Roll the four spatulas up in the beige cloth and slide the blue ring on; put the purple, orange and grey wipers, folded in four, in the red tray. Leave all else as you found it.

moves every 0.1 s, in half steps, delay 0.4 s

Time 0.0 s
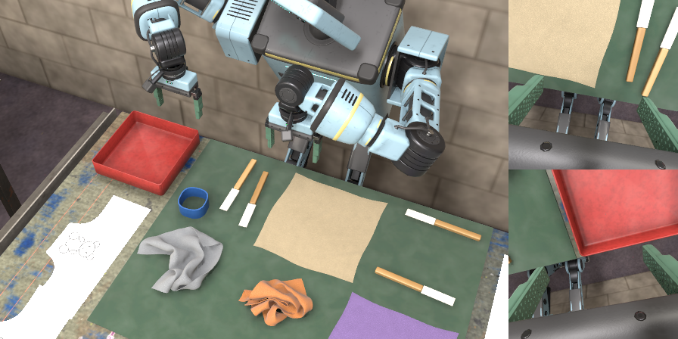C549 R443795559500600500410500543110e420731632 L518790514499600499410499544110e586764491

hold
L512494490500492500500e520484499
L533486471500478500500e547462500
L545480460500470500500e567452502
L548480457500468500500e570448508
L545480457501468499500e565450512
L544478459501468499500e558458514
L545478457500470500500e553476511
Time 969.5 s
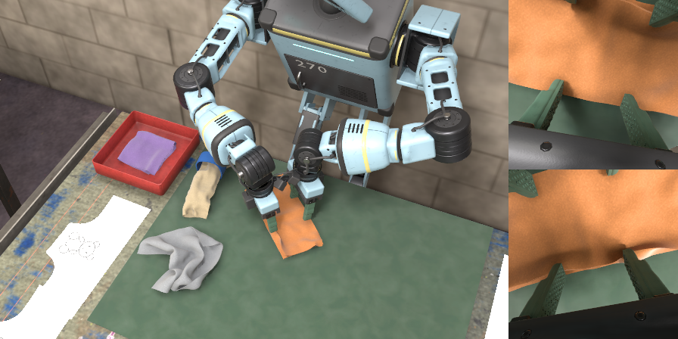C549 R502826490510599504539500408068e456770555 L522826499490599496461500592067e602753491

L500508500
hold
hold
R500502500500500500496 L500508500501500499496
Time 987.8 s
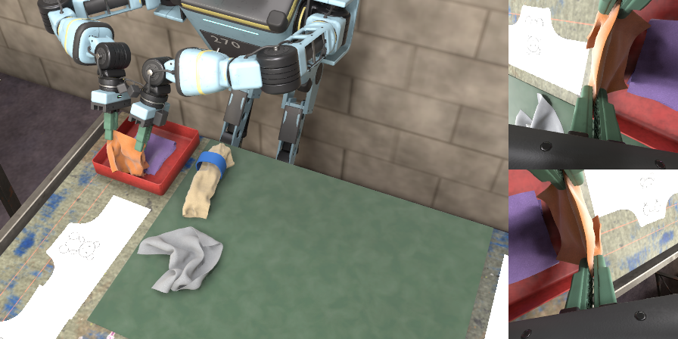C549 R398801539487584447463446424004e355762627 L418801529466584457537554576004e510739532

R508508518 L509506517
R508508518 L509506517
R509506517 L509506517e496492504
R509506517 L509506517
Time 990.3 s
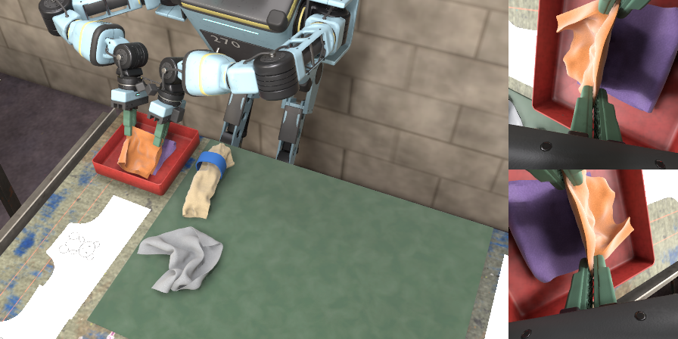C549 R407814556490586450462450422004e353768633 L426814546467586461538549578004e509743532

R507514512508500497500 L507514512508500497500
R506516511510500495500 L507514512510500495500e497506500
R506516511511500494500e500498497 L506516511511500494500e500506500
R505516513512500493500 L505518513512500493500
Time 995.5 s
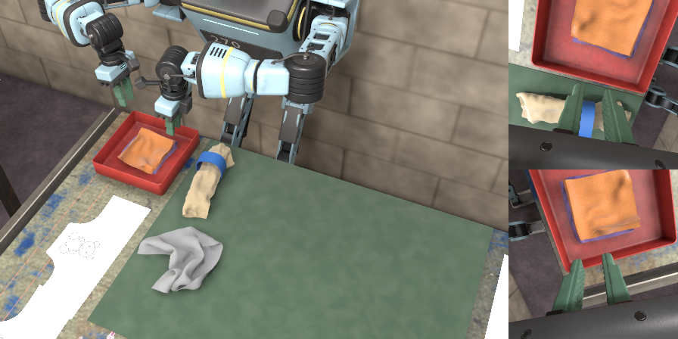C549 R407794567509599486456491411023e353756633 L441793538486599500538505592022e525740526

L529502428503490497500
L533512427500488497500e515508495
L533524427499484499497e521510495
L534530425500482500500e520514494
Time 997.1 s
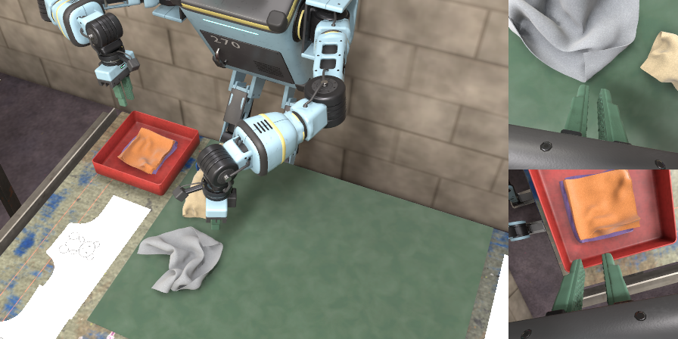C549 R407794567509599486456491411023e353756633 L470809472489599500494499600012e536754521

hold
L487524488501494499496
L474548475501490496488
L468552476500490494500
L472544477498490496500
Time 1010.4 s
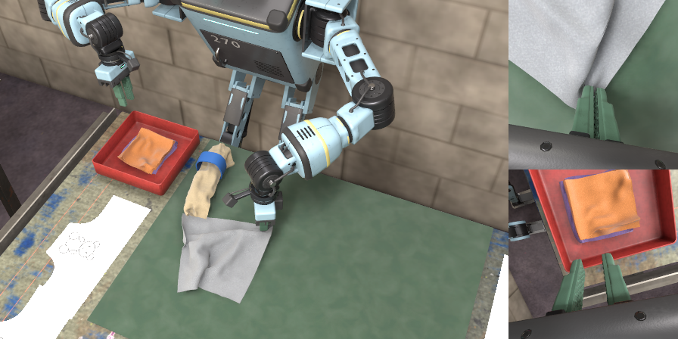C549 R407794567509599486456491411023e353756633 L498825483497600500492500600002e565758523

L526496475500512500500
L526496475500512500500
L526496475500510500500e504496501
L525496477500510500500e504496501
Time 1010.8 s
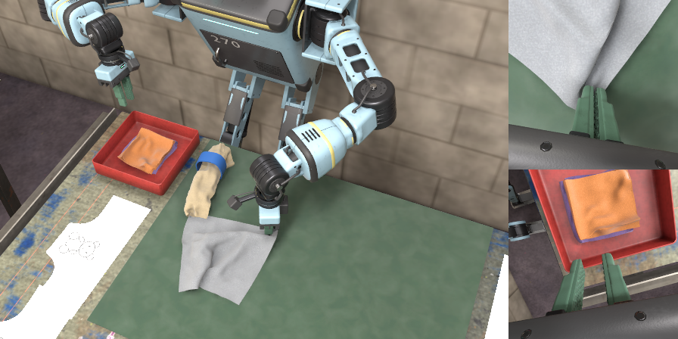C549 R407794567509599486456491411023e353756633 L502824479497600500499500600002e567758523

L523496475500512500500e501498501
L525496474500512500500
L525496474499510501500
L523500478500510500500
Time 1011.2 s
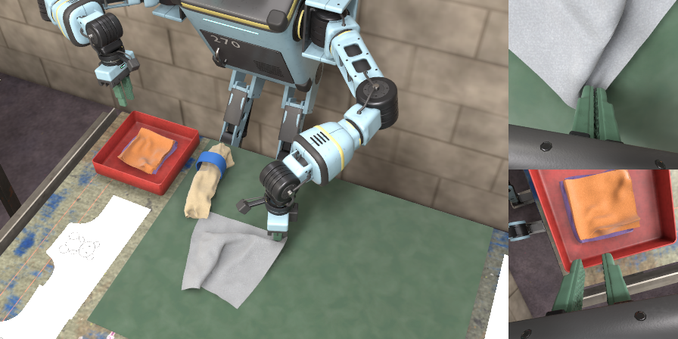C549 R407794567509599486456491411023e353756633 L508823473497600501507500600002e568758523

L515498487
hold
L501500499
hold
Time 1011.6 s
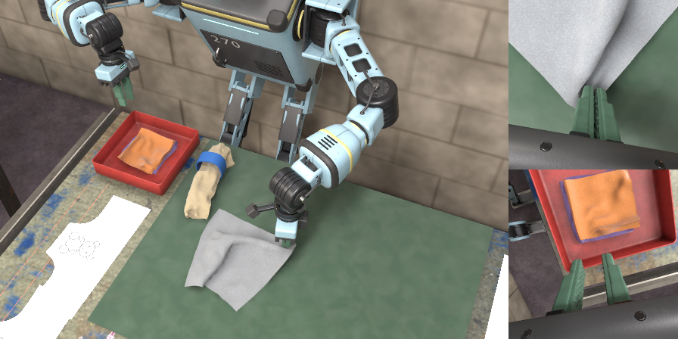C549 R407794567509599486456491411023e353756633 L513822468496600501516500599002e568759523

L500500500
hold
hold
L499500501 B500501500
L496500502 B500502500
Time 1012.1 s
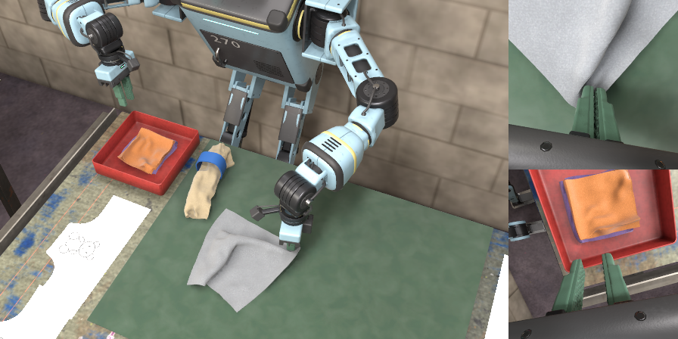C549 R407794567509599486456491411023e353756633 L515822466497600501519500598002e568759523

L496500502 B500503500
L494500503 B500504500
L493500504 B500504500
L490500505 B500505500
L490500505 B500506500
L487500505 B500507500
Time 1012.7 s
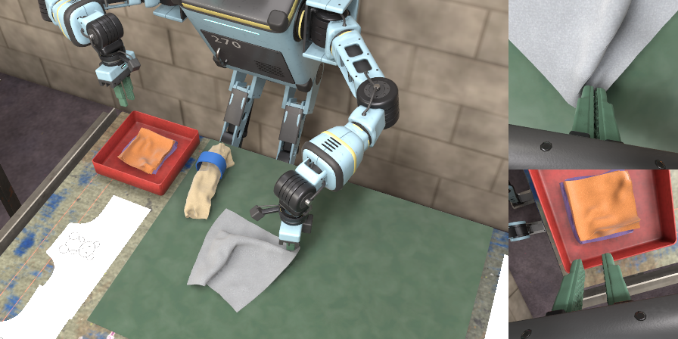C549 R407794567509599486456491411023e354756632 L515822466497600501519500598002e568759523

L486500506 B500507500
L485500508 B500508500
L483500509 B500509500
L482500508 B500510500
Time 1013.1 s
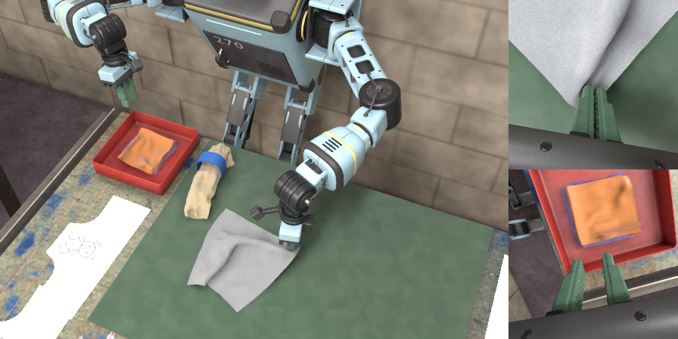C549 R410794566509599486456491411023e356756631 L515822466497600501519500598002e570759522

L482500508 B500510500
L480500509 B500511500
L478500512e489492498 B500512500
L478500512 B500512500
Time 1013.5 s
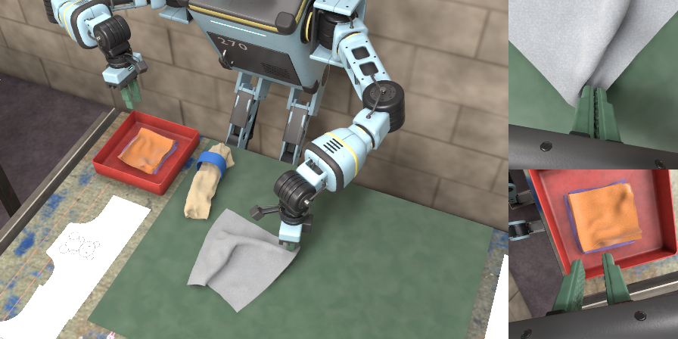C549 R413794564509599486456491411023e359756630 L515822466497600501519500598002e571759520

L479500511 B500513500
L476500511 B500514500
L475500512 B500514500
L475502512 B500514500
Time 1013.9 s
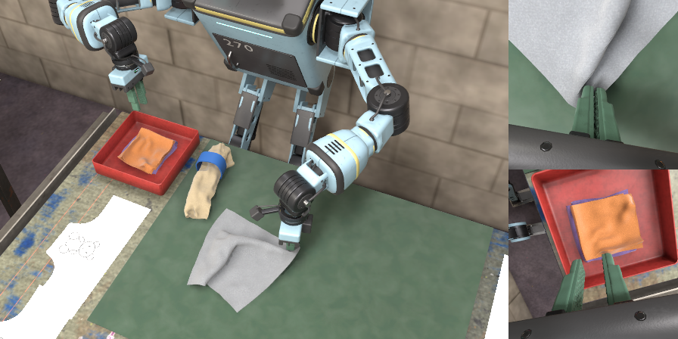C549 R417794562509599486456491411023e364756628 L515822466497600501519500598002e574758517

L472500512 B500515500
L472500512 B500515500
L474500514 B500515500
L472500515 B500516499
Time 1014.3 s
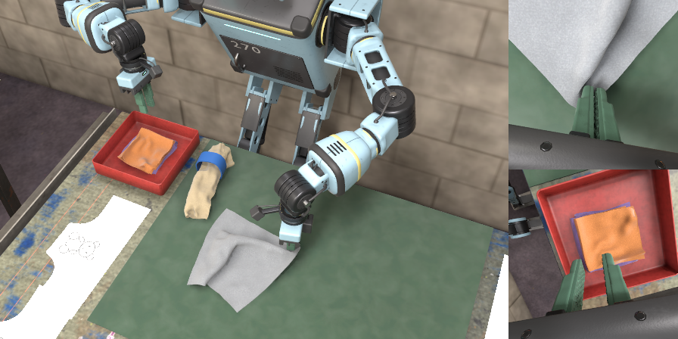C549 R423794559509599486456491411023e369756625 L515822466497600501518500598002e577758514

L469498515 B500517499
L471500514 B500517500
L471500514e480494498 B500516500
L471500514e482492499 B500516500
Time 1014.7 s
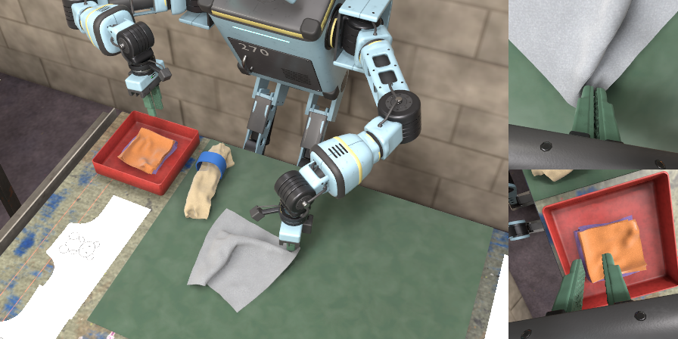C549 R429794556509599486456491411023e375756622 L515822466497600501519500598002e579758511

L468498514 B500517500
L469500515 B500517500
L471502514 B500517500
L471502514 B500517500
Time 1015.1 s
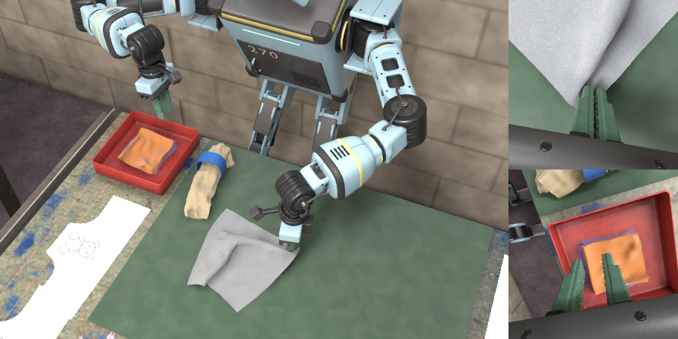C549 R435794553509599486456491411023e382756619 L515822466497600501519500598002e582758507

L469500515 B500517500
L469500515 B500517500
L471500514 B500517500
L471500514 B500517500
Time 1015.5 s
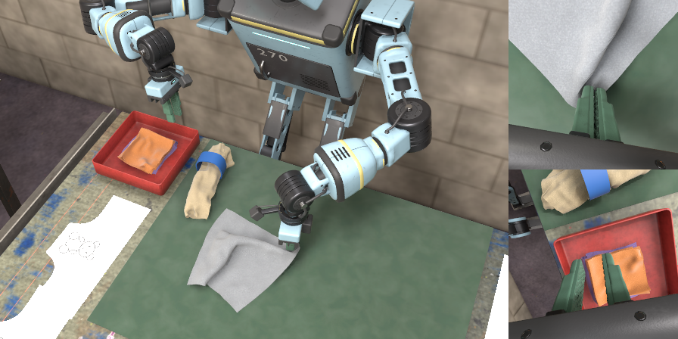C549 R442794550509599486456491411023e389756616 L515822466496600501519500598002e583758503

L471498514 B500516500
L469498515e476492502 B500516500
L474500514 B500516500
L474500514 B500515500
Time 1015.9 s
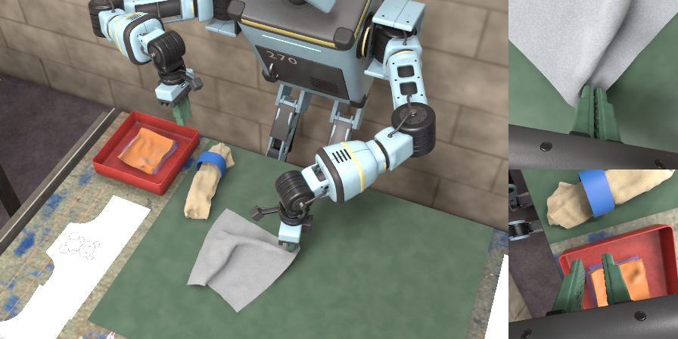C549 R448794547509599486456491411023e395756613 L515822466497600501519500598002e585758500

L475502512 B500515500
L472500512 B500514500
L475500512 B500514500
L476500514 B500513500
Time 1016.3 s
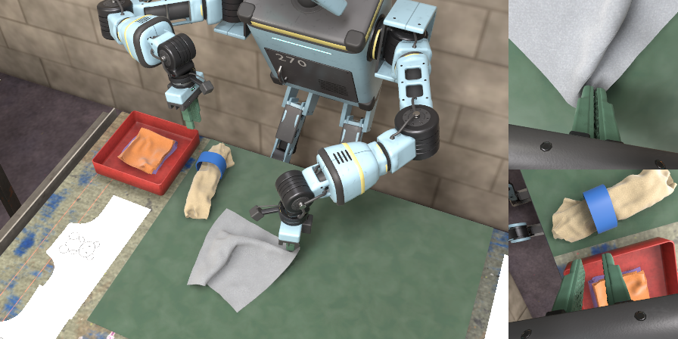C549 R455794543509599486456491411023e402756609 L515822466496600501519500598002e587757497

L476500511 B500513500
L478500509 B500513500
L479500511 B500512500
L480500509 B500511500
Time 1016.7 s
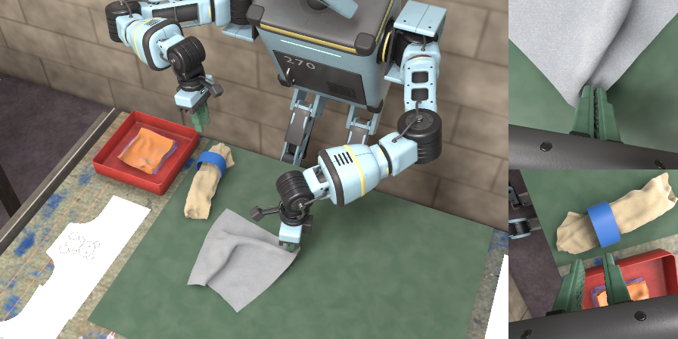C549 R461794541509599486456491411023e408756607 L515822466496600501519499598002e588758495

L480500509 B500510499
L483500509 B500509499
L483500509 B500509500
L485500508 B500509500
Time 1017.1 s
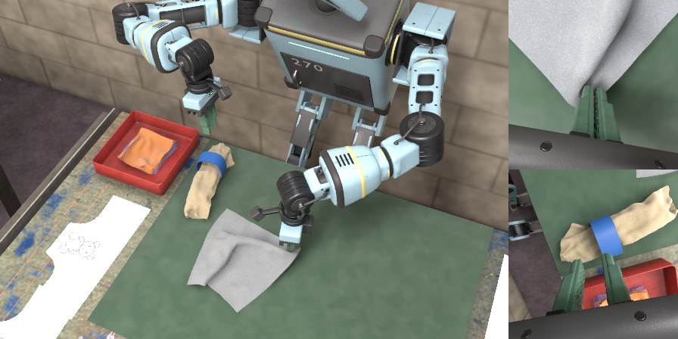C549 R466794538509599486456491411023e413756604 L515822466496600501519499598002e589758493

L487500505 B500508500
L487500505 B500507500
L489500506e489490503 B500506500
L490500505e492492503 B500505500
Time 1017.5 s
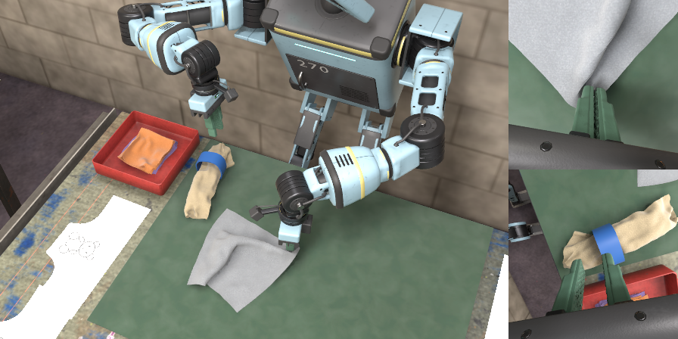C549 R470794536509599486456491411023e417756602 L515822466496600501519499598002e589759492

L492498503 B500504500
L494500503 B500503500
B500502500
L497500503 B500502500
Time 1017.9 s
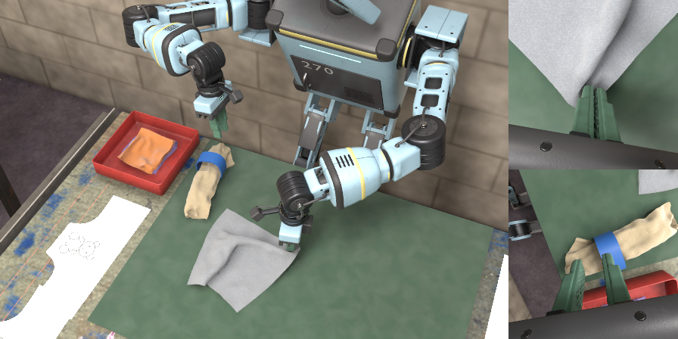C549 R473794535509599486456491411023e419756601 L515822466496600501519499598002e589758491

hold
hold
hold
R498504496500500500504
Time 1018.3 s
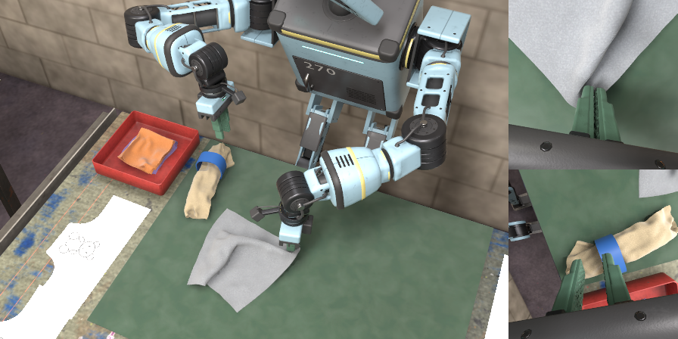C549 R474794534509599486456491411023e421756600 L515822466496600501519499598002e589758491

R499520472503504500500
R501538446506506503503
R501544435507506504500
R499546434506508503504
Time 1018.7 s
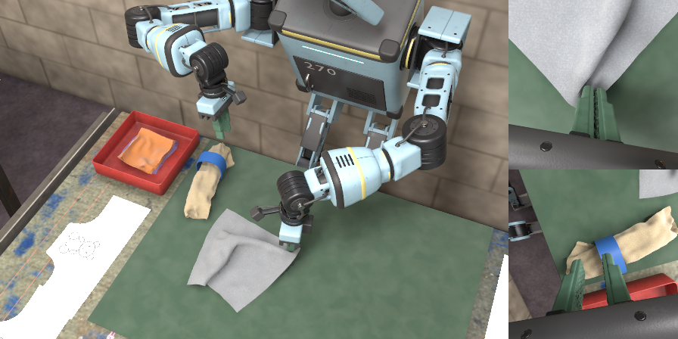C549 R474794534509599486456491411023e421756600 L515822466496600501519499598002e589758491

R501544435506508503500
R501546435506506503503
R499546434506506503500e534512447
R501546435506508503504e538510445
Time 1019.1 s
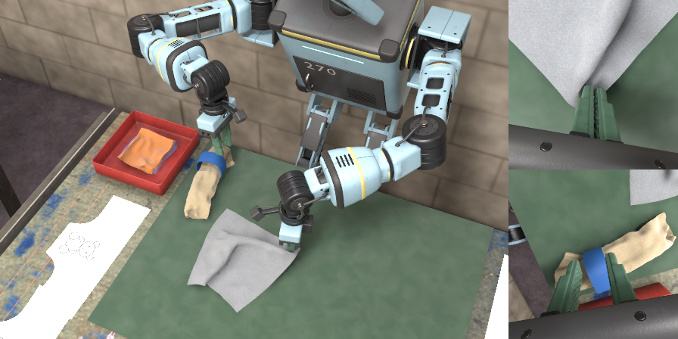C549 R474801524507599490453494412030e424759591 L515822466496600501519499598002e590758491

R501544435506508503500
R501542441506508503500
R499526463
R498508487
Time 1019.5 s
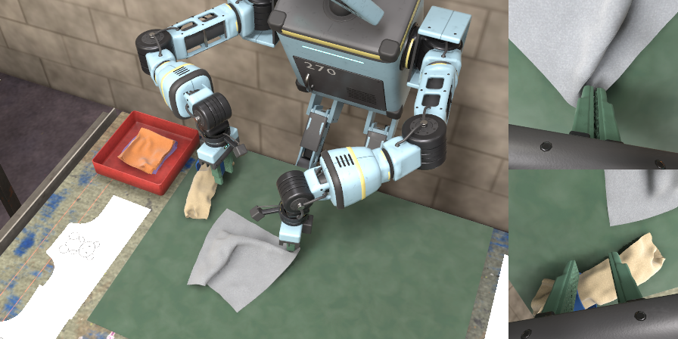C549 R474811510505600495448498414037e431763579 L515822466496600501519499598002e589758491

hold
hold
R500500500
R500502500
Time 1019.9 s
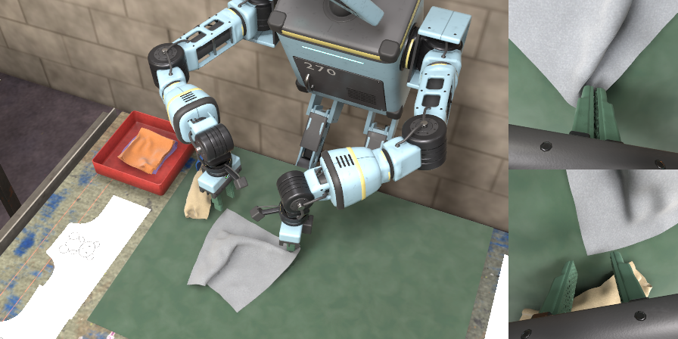C549 R475819498503600499444501417041e439766569 L515822466496600501519499598002e590758491

R501512496501500501500
R503524491501502501500
R505532489501502501500
R505532489501502501500
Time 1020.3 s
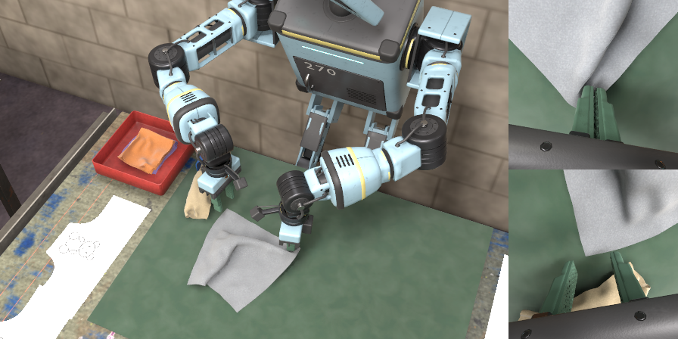C549 R474819498503600498444500417041e439766569 L515822466496600501519499598002e590758491

R501524493
R501514499
R500510500
R500510500
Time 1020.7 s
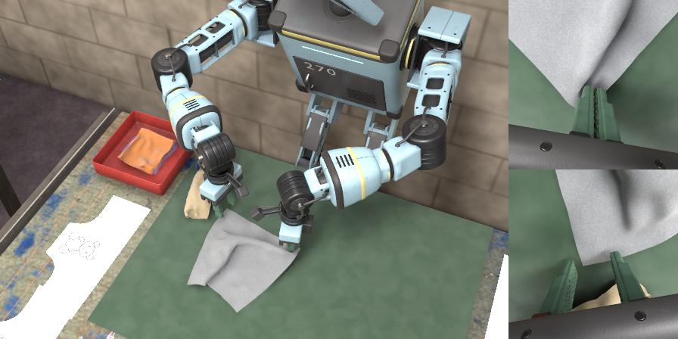C549 R475824496502600499443501418041e441768567 L515822466496600501519499598002e590758491

R500510500
R500510500
R500508500
hold
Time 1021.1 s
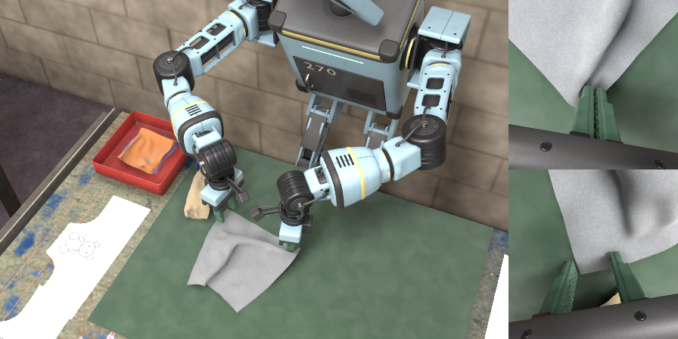C549 R475828495502600499443500418041e442770566 L515822466496600501519499598002e590758491

hold
R499506499500500500497
R499506499500500500492
R499506499
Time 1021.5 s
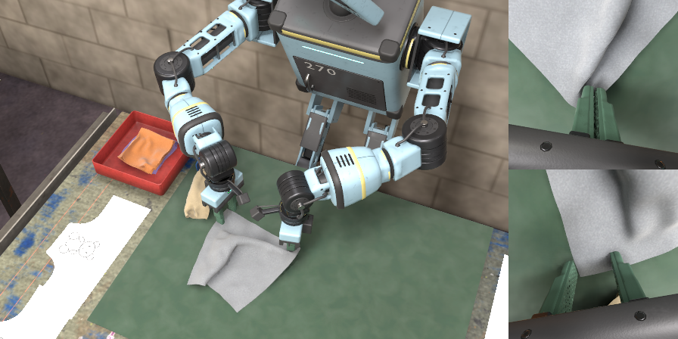C549 R475829495502600499443500418040e442771566 L515822466496600501519499598002e590758491

R499504499501500499497
R497506497
R497506497500500500497
R497506497
R497506497501500499497
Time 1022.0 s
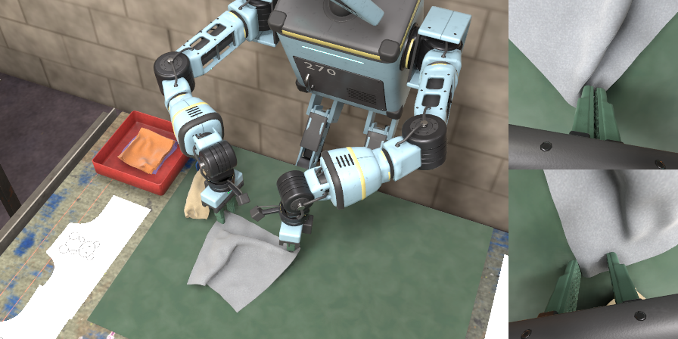C549 R475829495501600499443500418032e443771566 L515822466496600501519499598002e590758491

hold
R497506497500500500497
R496506496
R496506496500500500497
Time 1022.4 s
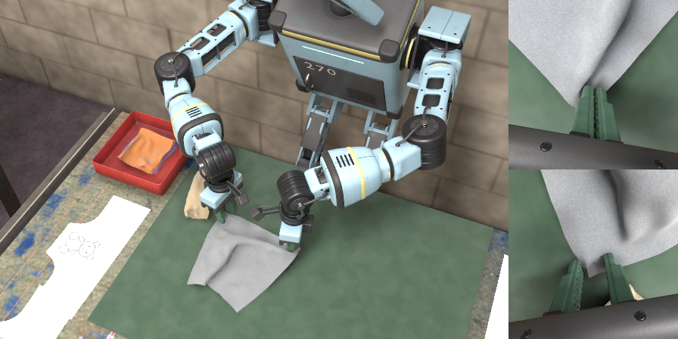C549 R475829494501600499443500418026e443771566 L515822466496600501519499598002e590758491

hold
R497506497
hold
hold
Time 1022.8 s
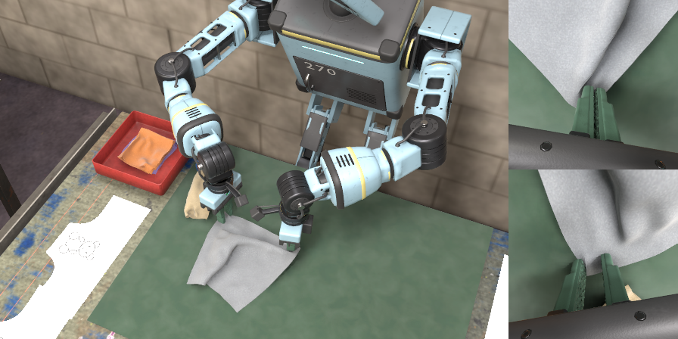C549 R474829494502600499443500418020e443771566 L515822466496600501519499598002e590758491

hold
R497506497500500500497
R497506494500500500493
hold
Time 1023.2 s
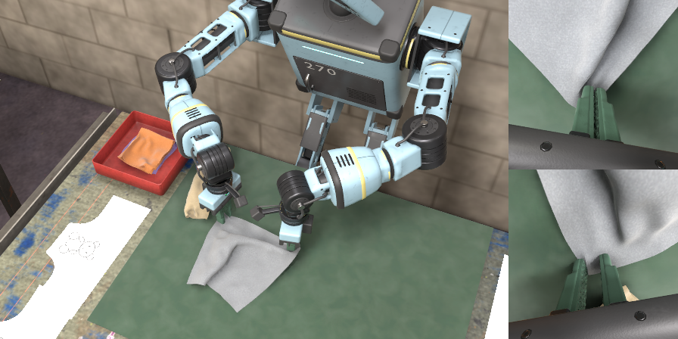C549 R474829493502600499443500418017e443771565 L515822466496600501519499598002e590758491

R497506497500500500497
R496506496
R496506496
R496506496
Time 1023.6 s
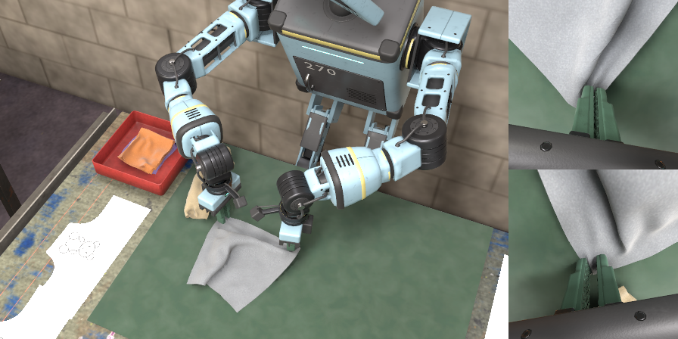C549 R474829493502600499443500418011e444771565 L515822466496600501519499598002e590758491

R496506496
R497506494
R497506494
hold
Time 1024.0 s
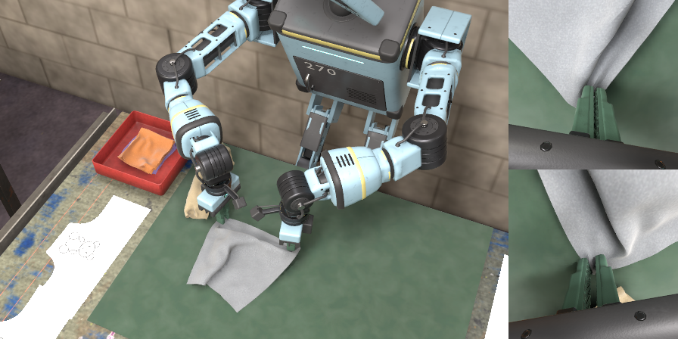C549 R473829492502600499443500418008e444771565 L515822466496600501519499598002e590758491

hold
hold
hold
hold
